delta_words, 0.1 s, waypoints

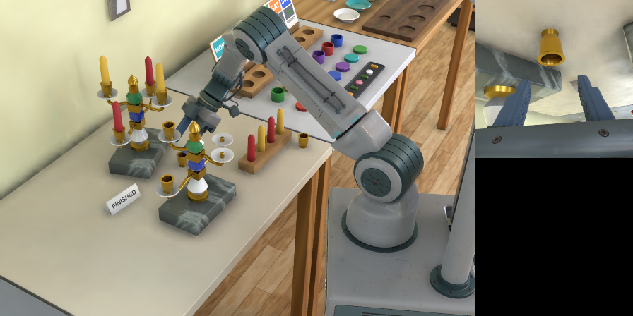R -154 1080 1503, -56 76 -33, 51 0 -86, 52. Base. Camera 1153, 0 60 80, 100 1 0

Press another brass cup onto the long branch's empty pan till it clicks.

R down 10 tipaway 0 B500500500
